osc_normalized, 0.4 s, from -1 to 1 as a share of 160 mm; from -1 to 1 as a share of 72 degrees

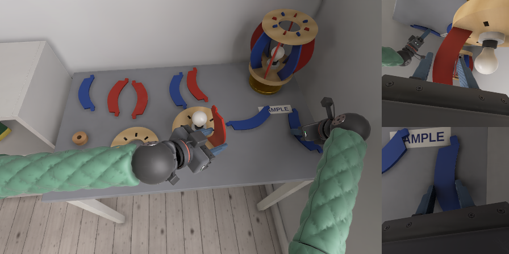R 966 -125 15, 32 38 -87, 76 -65 0, 40. L 687 85 172, 81 -30 -50, 35 94 1, 49. Base. Camera 425 -6 697, 42 28 -86, 55 -84 0

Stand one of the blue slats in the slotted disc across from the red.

[0.003, 0.007, 0.113, -0.006, -0.045, 0.037, 0.38, -0.111, 0.053, 0.066, 0.003, 0.001, -0.003, 0.11, 0.000, 0.000, 0.000]
